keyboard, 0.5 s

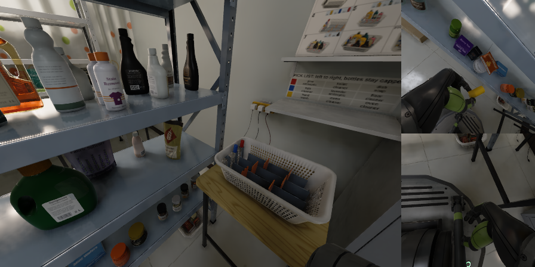R 147 966 26, -27 82 -51, 3 53 85, 36, tips 15 21 124, 24 72 125, 6 72 125, -10 41 66, -21 39 59. L -466 577 -127, 47 49 73, 78 -62 -8, 7, tips 16 -31 125, 16 -61 125, 7 -45 63, -10 -43 56, -22 -42 51. Base. Head -29 29. Camera 1286, 0 48 88, 100 0 0

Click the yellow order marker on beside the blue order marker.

R> s1 L> s1 x7 B -115 4 6.2
